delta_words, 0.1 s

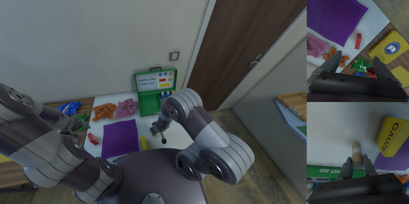R 12 729 307, -17 95 25, -84 0 -55, 33. L -446 594 245, -11 98 14, -79 0 -61, 94. Base. Head -9 52. Camera 838, 0 78 62, 100 0 0

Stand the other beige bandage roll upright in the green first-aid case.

R right 10 up 33 away 19 cw 4 close 2 L right 0 B500500500
